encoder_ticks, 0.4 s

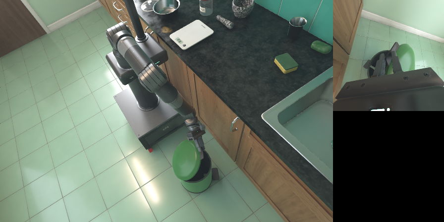R joints 3 80 18 103 25 -61 121, 670 69 522, 78 -19 -60, 19 -84 51, 19. Camera 1086 -159 1722, -53 14 -83, 51 84 -19
2080,2954,2250,3215,2334,1355,3428,19

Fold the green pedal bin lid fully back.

2182,2896,2301,3311,2310,1349,3546,17
